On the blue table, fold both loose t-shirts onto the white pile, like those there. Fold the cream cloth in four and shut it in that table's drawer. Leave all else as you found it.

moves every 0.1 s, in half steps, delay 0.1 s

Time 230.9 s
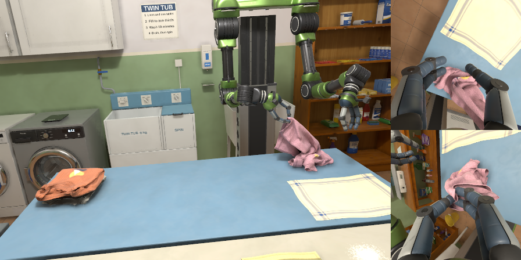C518 R603595565564575481423561481000t500494646i512506647m488503647e546584656 L663602540502598478413491451035t500527646i512474646m488475647e661579640

R458440493490506499500 L505486514494506500500
R457440491490506499500 L505486512494506500500
R457442491492506497500 L505486512494506498500
R455442490492506497500 L505486512494508498500
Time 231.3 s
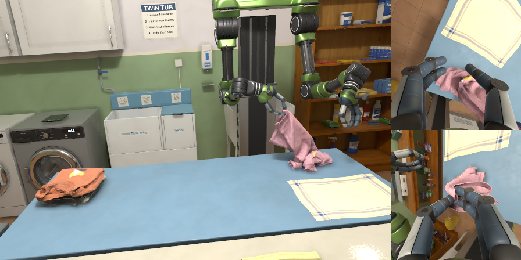C518 R596586563564573475423561481000t500494646i512506647m488503647e545584655 L664600541502597475411490455035t500527646i512474646m488475647e661580642

R453444490490506499500 L503486512496508498500
R453446490490506499500 L503488512496508498500
R457452491492504499500 L503488510496506498500
R462460493494504500500 L501490510496506498500
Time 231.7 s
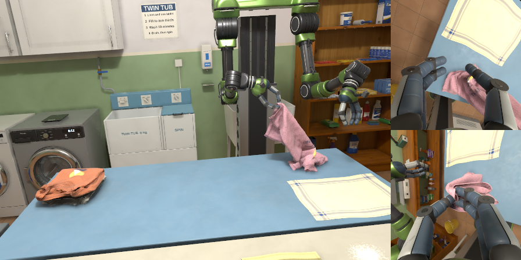C518 R589577561563571470423560480000t500494646i512506647m488503647e544584653 L665598543502596472409491459035t500527646i512474646m488475647e662580643

R470470496494502500500 L501492508
R478478496496502500500
L502496504498502500500
R494492500
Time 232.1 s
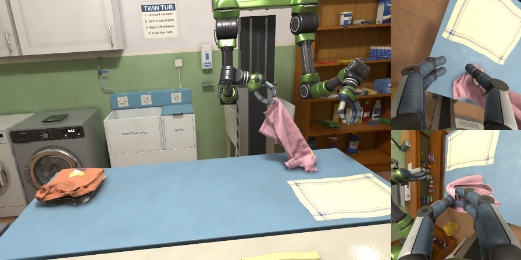C518 R584572560563570467423560480000t500494646i512506647m488503647e544583651 L665597544503596471408491461035t500527646i512474646m488475647e662580644

hold
hold
hold
hold
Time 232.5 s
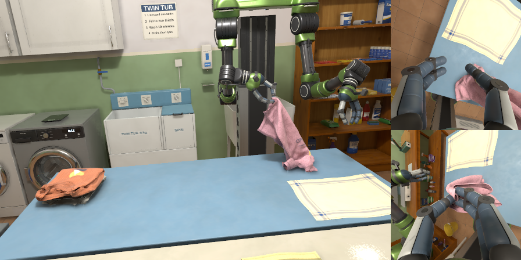C518 R584572560563570467423560480000t500494646i512506647m488503647e544583651 L665597544502596471408491462035t500527646i512474646m488475647e662580644

hold
hold
hold
hold
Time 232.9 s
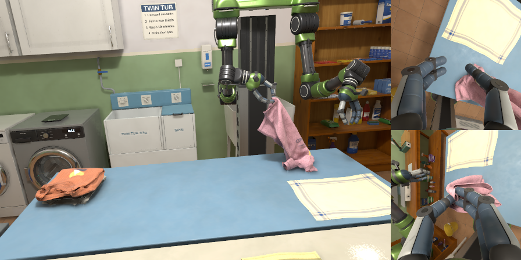C518 R584572560563570467423560480000t500494646i512506647m488503647e544583651 L665597544502596471408491462035t500527646i512474646m488475647e662580644

hold
hold
hold
hold
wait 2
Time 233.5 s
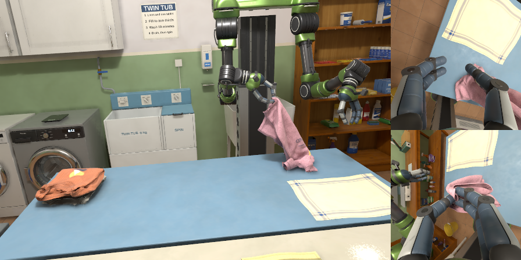C518 R584572560563570467423560480000t500494646i512506647m488503647e544583651 L665597544502596471408491462035t500527646i512474646m488475647e662580644

hold
R502488500498502498500 L500496504
R504476498496502496500 L501496508498502502500
R506460494493502493500 L505494512496504504500
R511450493491502493500 L507494515494506506500
R513442489489502491500 L509492515493506507500
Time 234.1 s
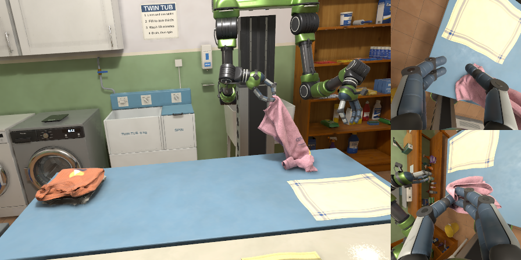C518 R584568559564568465424561479000t500494646i512506647m488503647e544583649 L666596545501595469408489463035t500527646i512474646m488475647e662581645

R513438489489502491500 L509492517493506507500
R513436487489502491500 L511492517494506506500
R513436489489504491500 L509494517494506506500
R513436489487504491500 L509492517494506506500
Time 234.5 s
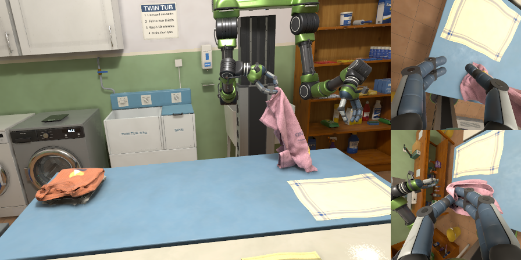C518 R587559556567563460426563476000t500494646i512506647m488503647e543582646 L667595547496594466407484466035t500527646i512474646m488475647e662581647

R513436489487504489500 L509492517493506507500
R513436489487502489500 L509492517493506507500
R513436487489502491500 L511492517493508507500
R513436487489502491500 L511492517494508506500
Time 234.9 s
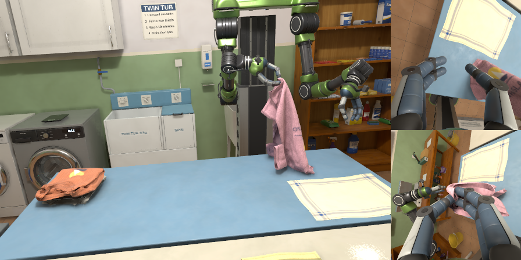C518 R589548554569556455429565473000t500494646i512506647m488503647e543582641 L669594549492592463407480470035t500527646i512474646m488475647e663582650

R513436487489502491500 L509492517494508506500
R513438489489502491500 L509492517494506506500
R513436489487502489500 L509492517494506506500
R513436489487504489500 L509492517493506507500
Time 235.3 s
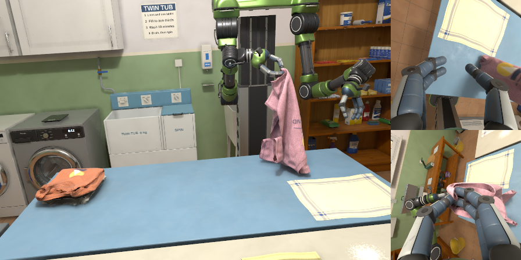C518 R591538551571550451432567470000t500494646i512506647m488503647e543580636 L670593551487591460406476475035t500527646i512474646m488475647e663582651

R513438489487504491500 L509494517493506507500
R513444491491502491500 L509494517494506506500
R511452493491502493500 L507494515496506504500
R506464494 L505496510496504504500
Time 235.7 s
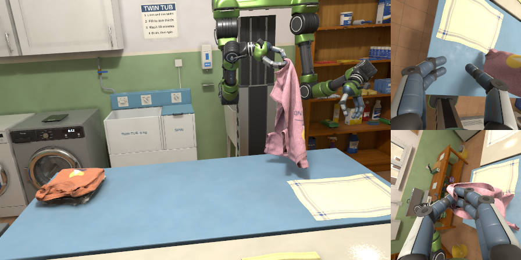C518 R593529549573544447435568467000t500494646i512506647m488503647e544579632 L671592554483589457406471479035t500527646i512474646m488475647e663582653

R504472496494502496500 L503496508
hold
hold
hold
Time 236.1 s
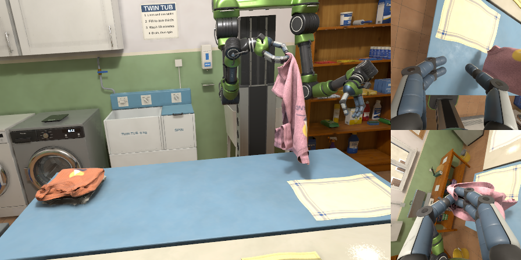C518 R594525548573541445436569466000t500494646i512506647m488503647e544578630 L672592554481588456407470481035t500527646i512474646m488475647e663582653

hold
hold
hold
hold
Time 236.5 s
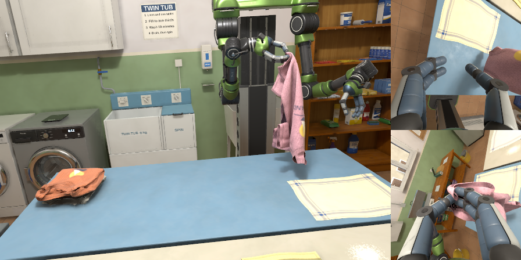C518 R594524548573541445436569466000t500494646i512506647m488503647e544578630 L672592555481588456407470481035t500527646i512474646m488475647e663582653

R500496504 L500496502
R500486504e500486498 L500486502e500486498
R500468504e500468498 L500468502e500470498
R500450502e500452494 L500450502e502454496
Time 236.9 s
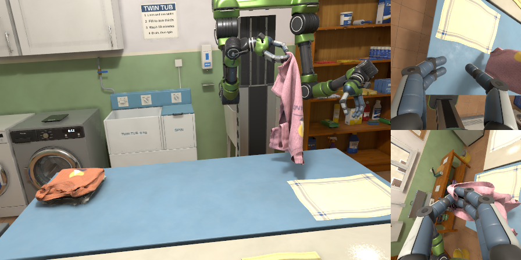C518 R594523548573541445436569466000t500494646i512506647m488503647e544577630 L672591554481588456407470481035t500527646i512474646m488475647e663581653

R498436502e499444488 L498436502e502446494
R498436504e499442490 L498436504e502444494
R498438504e500442494 L498438502e502444496
R500442504e500444498 L500444502e500444498
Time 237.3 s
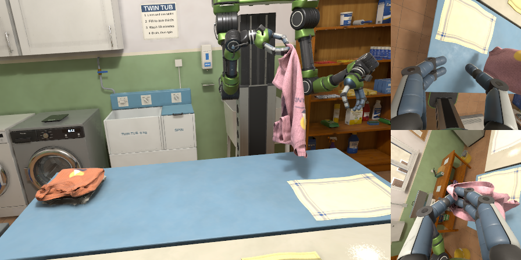C518 R594514548573541445436569466000t500494646i512506647m488503647e544568629 L672581555481588456407470481035t500527646i512474646m488475647e664572653

R500452502e500446506 L500452502e500444502
R500468502e501460508 Le498458502
hold
hold
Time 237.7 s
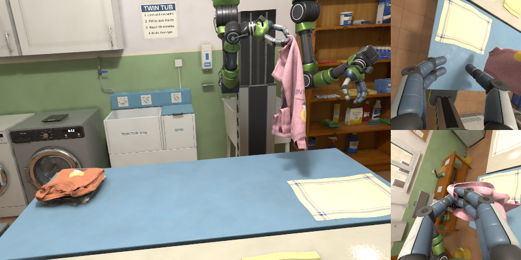C518 R594507548573541445436569465000t500494646i512506647m488503647e544561630 L672575554481588456407470481035t500527646i512474646m488475647e663565653

hold
hold
hold
hold
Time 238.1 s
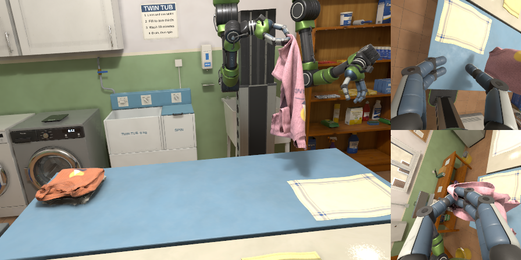C518 R594507548573541445436569466000t500494646i512506647m488503647e544561630 L672575554481588456407470481035t500527646i512474646m488475647e663565653

hold
B500495500
B500487500
B499478501
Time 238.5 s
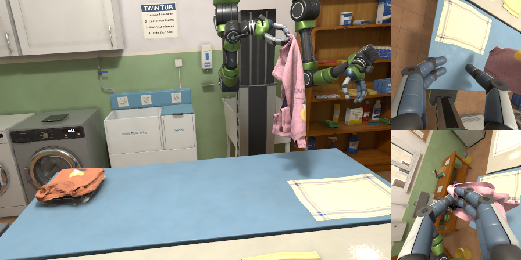C518 R594507548573541445436568466000t500494646i512506647m488503647e542561630 L672575554480588456407470481035t500527646i512474646m488475647e661565653

B499469501
L488494503 B499461501
B499453501
B499447501
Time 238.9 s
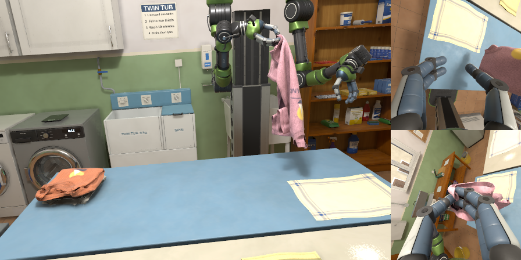C518 R579507548573541445436569465000t500494646i512506647m488503647e525561629 L657574554481588456407470481035t500527646i512474646m488475647e645565653

B499442501
B499439501
B498436502
B498434502
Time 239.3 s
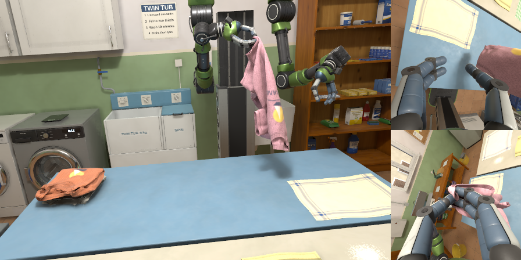C518 R554507546573541445436569465000t500494646i512506647m488503647e500561628 L632574553481588456407470480035t500527646i512474646m488475647e619565652

B498433502
B499435501
B499437501
B499441501
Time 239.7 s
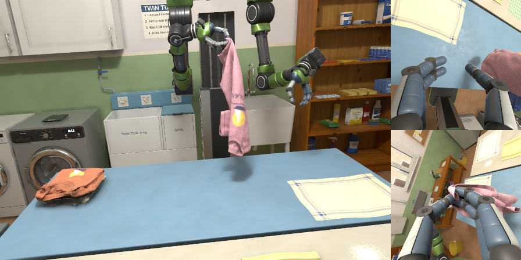C518 R525507545574540446436569465000t500494646i512506647m488503647e471561626 L603574553481588456407470480035t500527646i512474646m488475647e591565651

B499446502
B499452501
B499459501
B499467501
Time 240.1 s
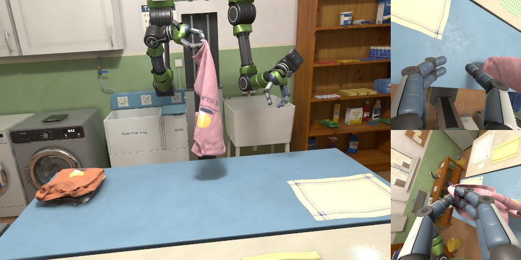C518 R503507544574540446437569465000t500494646i512506647m488503647e450561625 L581574551482588456407470479035t500527646i512474646m488475647e569565650

B499475501
B499484500
B500493500
hold
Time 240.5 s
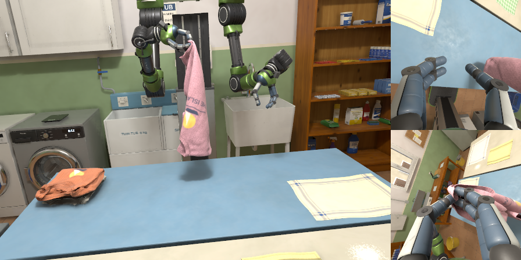C518 R493507544574540446437569464000t500494646i512506647m488503647e443561625 L571574551482588456407470479035t500527646i512474646m488475647e562565650

hold
hold
hold
hold
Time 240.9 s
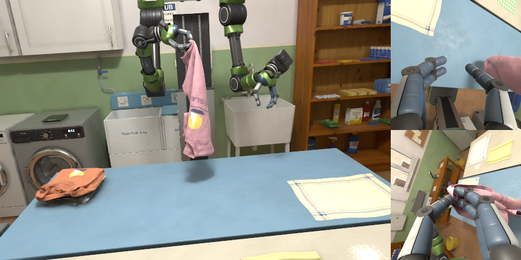C518 R495507543574541446436568464000t500494646i512506647m488503647e443561625 L573574551481588456407470479035t500527646i512474646m488475647e562565650

hold
hold
hold
hold
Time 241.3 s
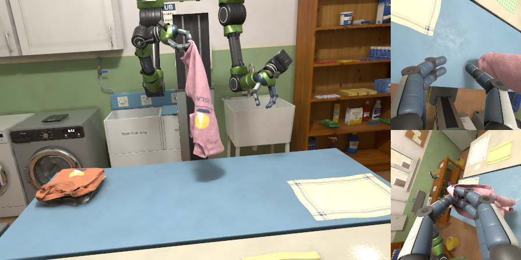C518 R494507544574540446437569464000t500494646i512506647m488503647e443561625 L572574551482588456407470479035t500527646i512474646m488475647e562565650

hold
hold
hold
hold
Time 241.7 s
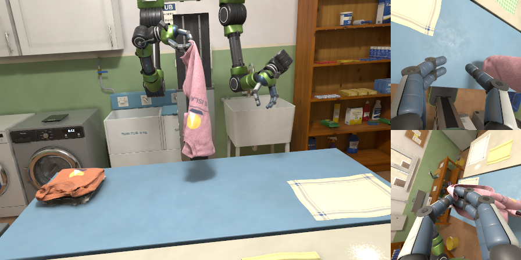C518 R495507543574541446437569464000t500494646i512506647m488503647e443561625 L572574551481588456407470479035t500527646i512474646m488475647e562565650

hold
hold
hold
hold
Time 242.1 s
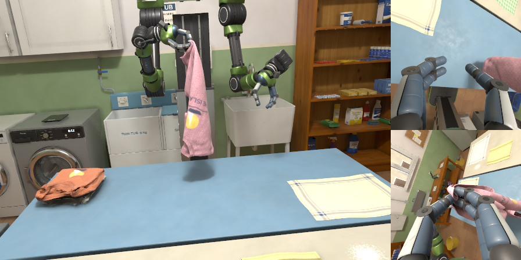C518 R495507544574541446437569464000t500494646i512506647m488503647e443561625 L572574551482588456407470479035t500527646i512474646m488475647e562565650

hold
hold
hold
hold
